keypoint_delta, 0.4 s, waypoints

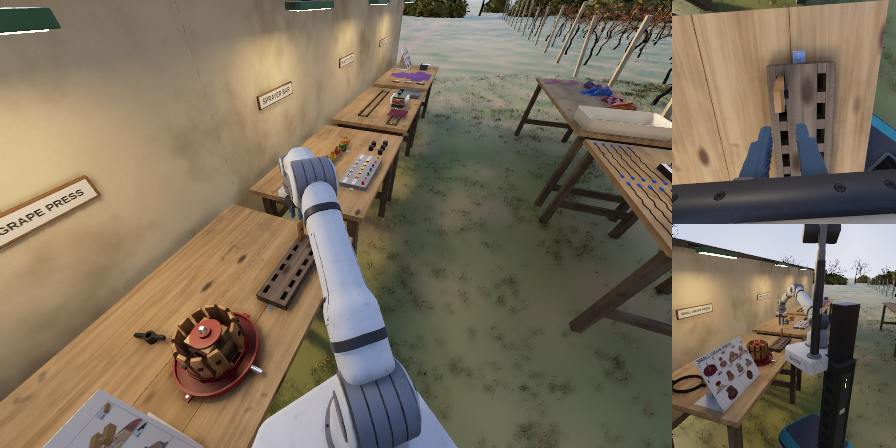R -156 651 778, 0 100 -1, 94 0 -35, 24. Base. Camera 844, 0 67 74, 100 0 0

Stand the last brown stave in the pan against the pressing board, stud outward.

R505524519500500502500500502 B501500500
